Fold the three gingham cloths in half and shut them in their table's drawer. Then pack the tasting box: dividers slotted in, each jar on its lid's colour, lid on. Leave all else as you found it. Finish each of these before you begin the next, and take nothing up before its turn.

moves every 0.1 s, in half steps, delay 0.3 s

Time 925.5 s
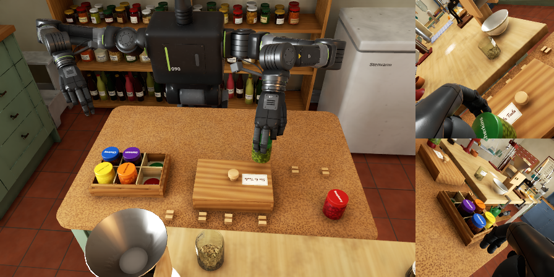C541 R393652462510598482545479413063t515508625i524585626m507586626r490540566l478539560e337625556 L527646407501600500524500597045t514485624i524425626m506424625r490457556l478459551e590621481

L418496515499508502500e459484467
L419496516500506500500
L418496515500506500500
L417498516500506500500
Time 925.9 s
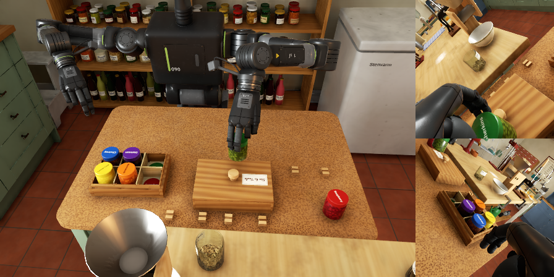C541 R393652462510598482545479413063t515508625i524585626m507586626r490540566l478539560e337625556 L511646409500600500528500596045t514485624i524425626m506424625r490457556l478459551e583619475

L419496516499506502500
L417496516500506500500e445482471
L414498517500506500500
L411498518500506500500
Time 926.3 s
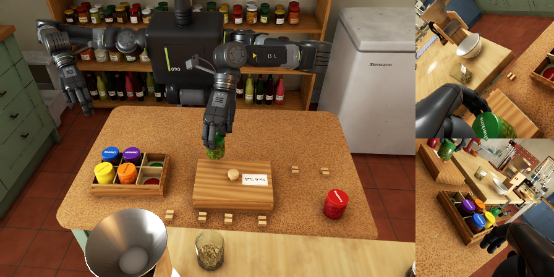C541 R393652462510598482545479413063t515508625i524585626m507586626r490540566l478539560e337625556 L495646412500600500532500595045t515485624i524425626m506424625r490457556l478459551e574617468

L411502518499506502500
L412502516499506502500
L414504517499506502500
L419504516500506500500e432492481
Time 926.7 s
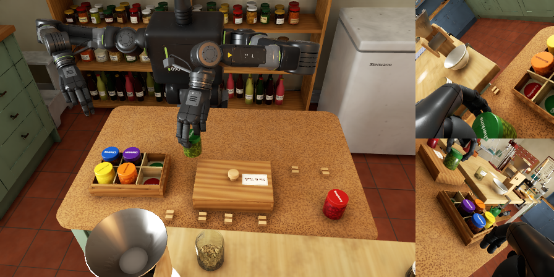C541 R393652462510598482545479413063t515508625i524585626m507586626r490540566l478539560e337625557 L478646415500600500535500594045t515485624i524425626m506424625r490457556l478459551e563614462

L424506516e434492485
L433512513500502500500e439494488
L442518513499502502500e448504489
L457528508e461512490
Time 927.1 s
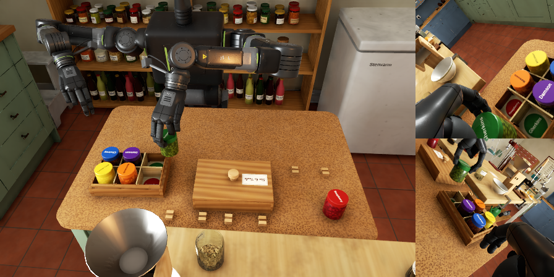C541 R393652462510598482545479413063t515508625i524585626m507586626r490540566l478539560e337625556 L462648417500600500539500592045t515485624i524425626m506424625r490457556l478459551e550613458

L472534506e476514492
L488526504
Lt504468492i498516496m500518494
hold
